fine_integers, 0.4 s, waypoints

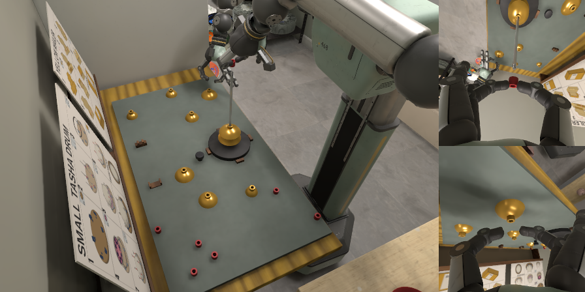R 413 -345 951, 35 40 -85, -71 71 4, 24, tips 0 -22 129, 23 102 129, 0 20 131, -23 99 132. L 449 -33 1233, 11 -52 -85, 96 27 -4, 11, tips 0 17 129, 23 -78 145, 0 -11 131, -23 -77 145. Base. Camera 731 629 1680, -23 -63 -74, -94 34 0
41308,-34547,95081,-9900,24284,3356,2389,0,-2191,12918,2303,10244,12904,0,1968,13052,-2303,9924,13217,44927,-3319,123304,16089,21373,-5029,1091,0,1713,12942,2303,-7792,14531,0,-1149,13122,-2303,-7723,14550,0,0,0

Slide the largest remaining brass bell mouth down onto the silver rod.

42220,-33544,92640,-9905,24289,3359,2413,0,-2178,12922,2303,10214,12939,0,1979,13044,-2303,10273,12882,44783,-3115,120953,16092,21383,-5029,0,0,825,12444,2303,-7842,14511,0,113,12435,-2303,-7713,14557,11,16,3
